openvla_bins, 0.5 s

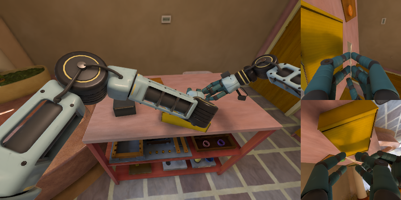R 267 -27 551, -66 41 63, -48 41 -77, 21, tips 19 -18 131, 19 18 131, -19 18 131, -19 -18 131. L 191 -14 538, 21 -22 95, 11 -96 -25, 0, tips 18 6 130, 19 -6 130, -19 -5 130, -19 7 130. Base. Head 10 41. Camera 510, 0 -75 -66

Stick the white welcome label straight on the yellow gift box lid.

113 126 139 128 128 128 49 128 128 128 128 128 128 128 128 128 128 128 128 128 146 144 128 128 128 0 128 128 128 128 128 128 128 128 128 128 128 128 128 128 128 128 128
